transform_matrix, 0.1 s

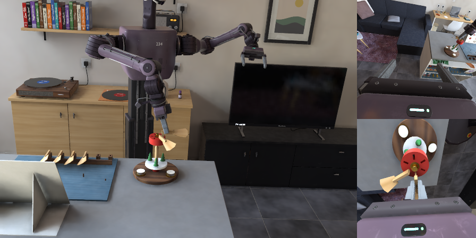R 605 -66 219, 9 27 -96, -95 32 0, 7. L 274 552 420, 79 -30 -53, -32 -95 5, 110. Base. Camera 2029 -567 855, -87 34 -36, 34 94 5
right matrix: -0.308 -0.947 0.094 0.605 -0.906 0.321 0.274 -0.066 -0.290 -0.001 -0.957 0.219; gripper: 0.007
left matrix: 0.516 -0.322 0.794 0.274 -0.128 -0.945 -0.301 0.552 0.847 0.054 -0.529 0.420; gripper: 0.110
base: 0.000 0.000 0.000

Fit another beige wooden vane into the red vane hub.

right matrix: -0.308 -0.947 0.094 0.606 -0.906 0.322 0.275 -0.066 -0.291 -0.001 -0.957 0.214; gripper: 0.000
left matrix: 0.516 -0.322 0.794 0.274 -0.128 -0.945 -0.300 0.552 0.847 0.053 -0.529 0.420
